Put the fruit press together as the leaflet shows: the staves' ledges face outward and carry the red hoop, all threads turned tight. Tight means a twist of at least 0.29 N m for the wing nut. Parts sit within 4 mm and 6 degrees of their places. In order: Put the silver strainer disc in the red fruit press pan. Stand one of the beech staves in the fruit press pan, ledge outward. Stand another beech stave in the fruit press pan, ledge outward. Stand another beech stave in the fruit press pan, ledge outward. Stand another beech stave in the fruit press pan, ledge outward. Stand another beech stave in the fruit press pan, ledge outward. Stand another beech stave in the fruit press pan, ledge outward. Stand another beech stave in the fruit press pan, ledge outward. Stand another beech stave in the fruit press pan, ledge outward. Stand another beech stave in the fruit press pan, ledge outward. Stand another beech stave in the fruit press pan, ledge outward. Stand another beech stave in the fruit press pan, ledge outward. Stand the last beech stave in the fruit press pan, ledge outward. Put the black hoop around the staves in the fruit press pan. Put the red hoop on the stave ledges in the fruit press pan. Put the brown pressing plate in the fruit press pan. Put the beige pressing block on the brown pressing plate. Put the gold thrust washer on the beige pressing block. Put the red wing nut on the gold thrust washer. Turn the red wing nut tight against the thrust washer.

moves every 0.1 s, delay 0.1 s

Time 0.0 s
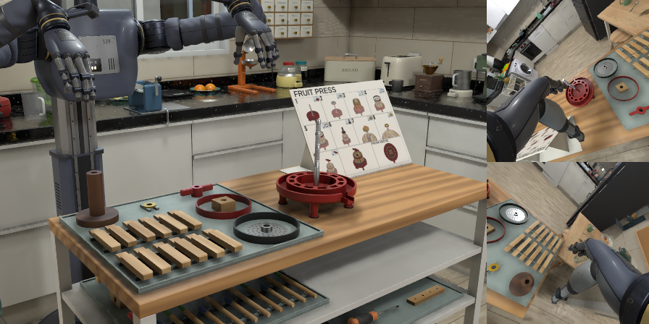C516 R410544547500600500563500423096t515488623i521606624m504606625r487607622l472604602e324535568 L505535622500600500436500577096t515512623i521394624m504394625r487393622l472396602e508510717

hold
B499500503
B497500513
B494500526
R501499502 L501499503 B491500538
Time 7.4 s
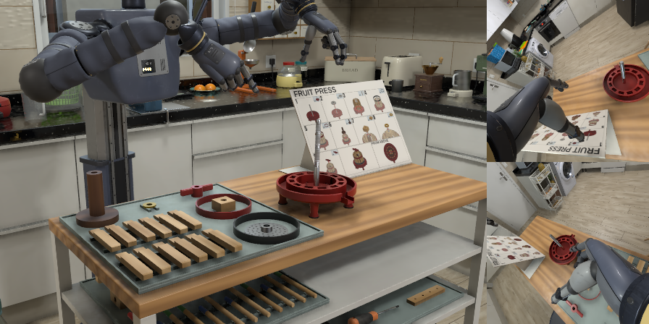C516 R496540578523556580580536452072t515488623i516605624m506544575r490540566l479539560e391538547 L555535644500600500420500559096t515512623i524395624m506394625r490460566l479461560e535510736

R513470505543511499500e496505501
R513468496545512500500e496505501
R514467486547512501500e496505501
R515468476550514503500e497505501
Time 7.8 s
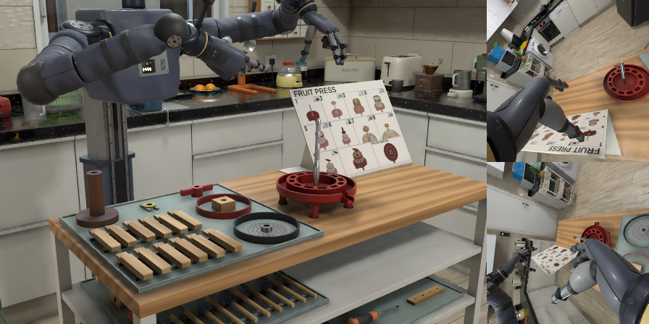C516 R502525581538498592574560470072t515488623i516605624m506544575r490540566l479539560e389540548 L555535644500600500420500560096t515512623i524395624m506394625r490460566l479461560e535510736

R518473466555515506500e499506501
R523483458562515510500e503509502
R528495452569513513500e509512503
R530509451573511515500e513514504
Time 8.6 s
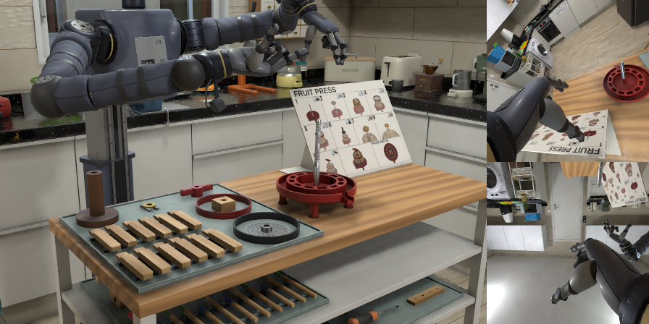C516 R525519542576443468558536574072t515488623i516605624m506544575r490540566l479539560e396548550 L555535644500600500420500560096t515512623i524395624m506394625r490460566l479461560e535510736

R525555497565504516500
R518541505549504515500
R511523506533503514500e512481496
R505516502526504514500e509477495
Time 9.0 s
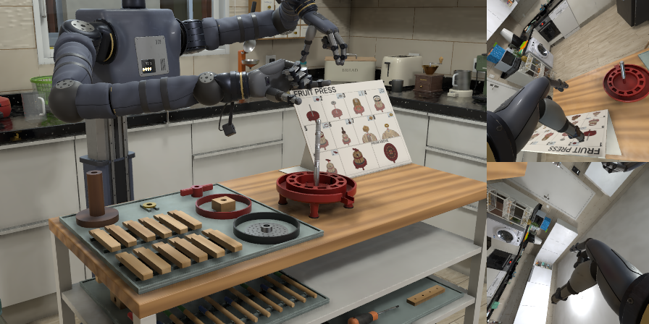C516 R536544538578510438562474574072t515488623i516605624m506544575r490540566l479539560e404549552 L555535644500600500420500559096t515512623i524395624m506394625r490460566l479461560e535510736

R501519498527506515500e507479496
R498525498531507516500e507485498
R496528500533508516500e507489499
R494527504532508516500
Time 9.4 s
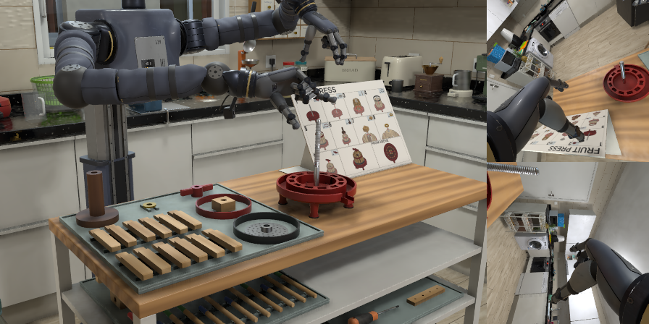C516 R536557538564558449577460550072t515488623i516605624m506544575r490540566l479539560e409540550 L555535644500600500420500559096t515512623i524395624m506394625r490460566l479461560e535510736

R492524508531508516500
R489521509531508515500e504492500
R485519506531509513500e499493499
R481517499530511512500e496495498
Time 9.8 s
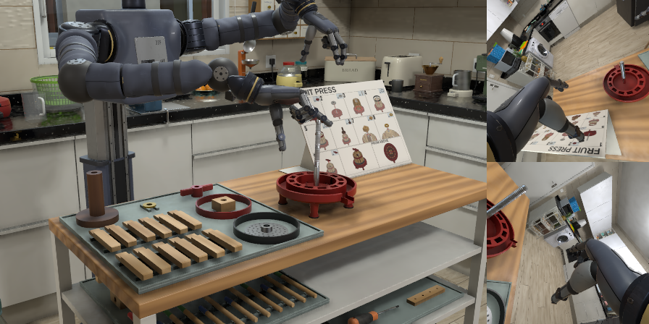C516 R533567542545585473589461524072t515488623i516605624m506544575r490540566l479539560e411538550 L555535644500600500420500560096t515512623i524395624m506394625r490460566l479461560e535510736

R479515494530513511500e495495497
R480511492529513509500e492495497
R481508493527512508500e492499498
R483506494524512507500e493499498
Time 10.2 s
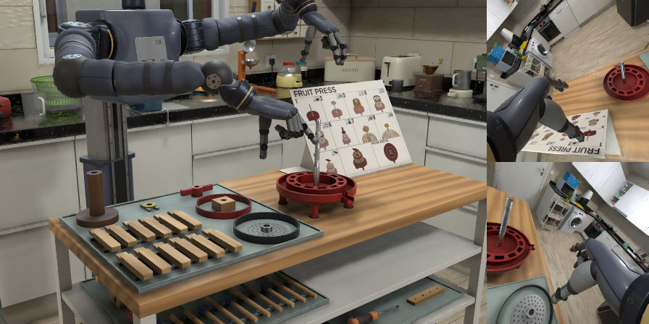C516 R523574542528595509596472491072t515488623i516605624m506544575r490540566l479539560e408536549 L555535644500600500420500559096t515512623i524395624m506394625r490460566l479461560e535510736

R485503495522511506500e493498498
R487501496519509505500e495498498
R489500496517507504500e495499499
R491499497514506503500
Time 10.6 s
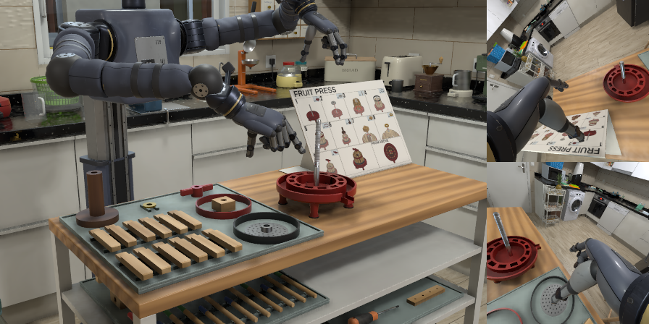C516 R516576540524590536594488469072t515488623i516605624m506544575r490540566l479539560e405535549 L555535644500600500420500560096t515512623i524395624m506394625r490460566l479461560e535510736

R493499498511505503500
R495499499508504502500
R497499499506503502500
R498499499
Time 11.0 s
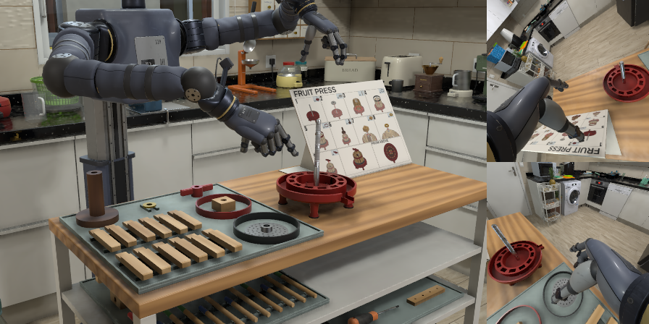C516 R513575540524583551591499459072t515488623i516605624m506544575r490540566l479539560e403535548 L555535644500600500420500560096t515512623i524395624m506394625r490460566l479461560e535510736

R499499500501500500500
hold
hold
R500501500t500501500i500499500 L500501500t500499500i500501500m500501500
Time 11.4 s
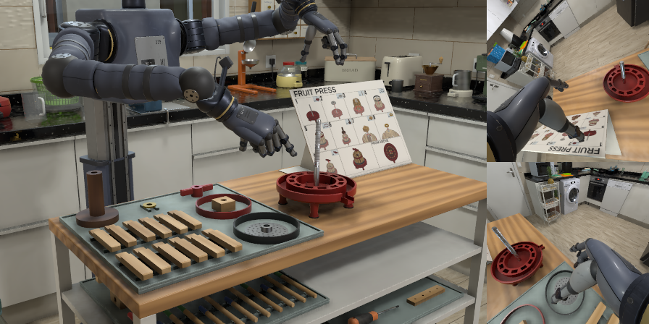C516 R513575540524582552591500459072t515488623i516605624m506544575r490540566l479539560e403536548 L555535644500600500420500559096t515512623i524395624m506394625r490460566l479461560e535510736

R500506500t500509501i500491501 L502507498498498501500t500491501i500512501m500509500
R500512500t500511501i500489501 L505516495495496503500t500489501i500515501m500512500
R501521500t500515501i500484501e502505501 L510531489491493505500t500485501i500513500m500512500
R501530500t500513500i500486500e504510502 L514544485488490507500t500488500i500511500m500512500
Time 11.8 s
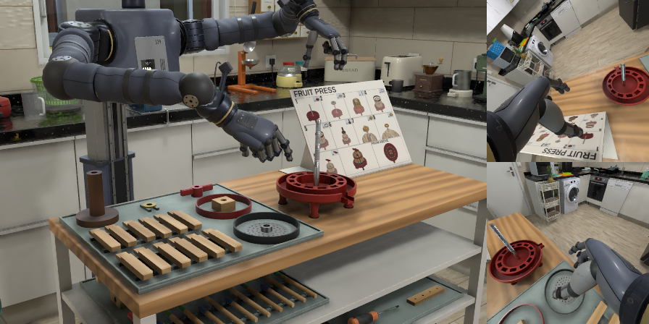C516 R513578540524582552591500459058t515497624i516595625m506544575r490540566l479539560e403537549 L557540642497600495417501556083t515503624i524408625m506403625r490460566l479461560e536512737

R501535500t500513500i500487500 L516550483486488507500t500487500i500512500m500512500
R500537500500501500500t500513500i500487500 L516549483486488507500t500486500i500513500m500512500
R500535500t500505500i500495500 L512540487488490506500t500487500i500512500m500512500
R500533500t501518498i501482498m500500498r500500498l500500498 L508528491492493504500t500489500i500512500m500512500
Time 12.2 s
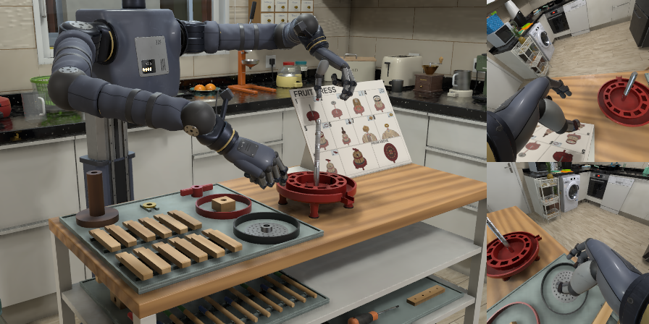C516 R513594540524582552591500458034t515513624i516578625m506544575r490540566l479539560e405543550 L563561634489596475409500541052t515487624i524422625m506418625r490460566l479461560e536523737

R499530501t500503500i500497500m500500499r500499500l500500499 L504514495496496502500t500491500i500505500m500512500
R499526500t499502500i499499500m500499500r500500501 L501505498498499500500t500492500i500505500m500505500
R500518500t499497501i499505501m500500501r500500501l500500501 Lt500498500i500503500m500505500
R500511500 L500499500500500500500t500497500
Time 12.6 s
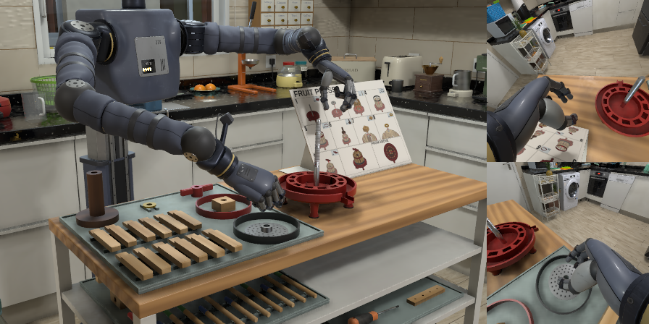C516 R513606540524582552591500458025t515519624i515573625m506543574r490540566l479539559e407550553 L565566632488594468407500537031t515476624i524431625m506430625r490460566l479461560e536528737

R500504500t500501500 L500499500t501493498i499504499m500506498r500500499l500500499
Lt500498500i500501500m500501500l501500500
Lt500492498i499504499m500504499l500500499
Lt499502501i500499501m500499501l501500500
R500501500
R499506500
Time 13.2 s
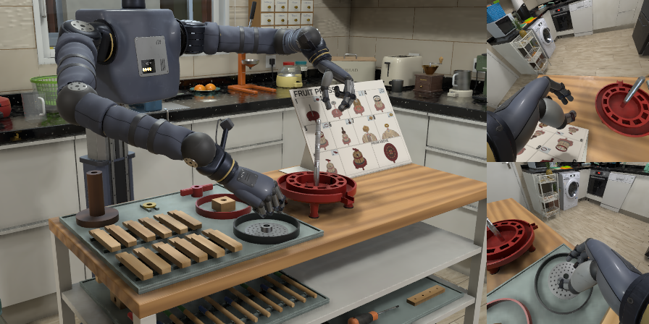C516 R513608540524582552591500458025t515519624i515574625m506544574r490540566l478539560e408552553 L565566632487594468407500537019t515469623i523435625m506435625r490460566l479461559e536528736

R499513500
R499519499
R500521499
R500518500e507505504
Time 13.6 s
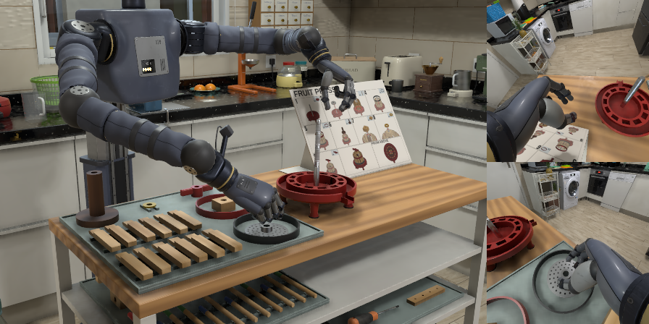C516 R513613540524582552591500458025t515519624i515574625m506544574r490540566l478539560e409555555 L565566632487594468407500537025t515473624i523433626m506433625r490460566l479461559e536528736

R500512500e505501502
R500506499e502502502
Re501503501
Le500497501
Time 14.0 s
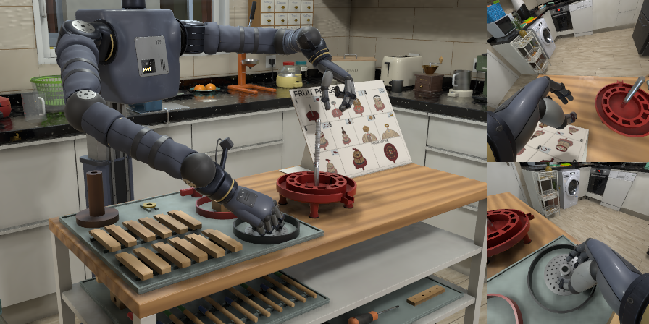C516 R513619539524582552591500458025t515519624i515574625m506544574r490540566l478539560e411556556 L565566632487594468407500537025t515473624i523433626m506433625r490460566l479461559e536528736

R500501501 L500500500
hold
hold
Rt500505500i500495500
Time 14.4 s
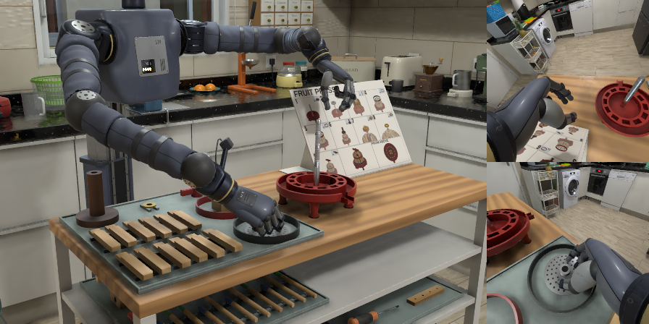C516 R513619539524582552591500458025t515519624i515574625m506544574r490540566l478539560e411557556 L565566632487594468407500537025t515473624i523433626m506433625r490460566l479461559e536527737

hold
Ri500495500
Rt500504500i500495500
Rt499504500i499495500
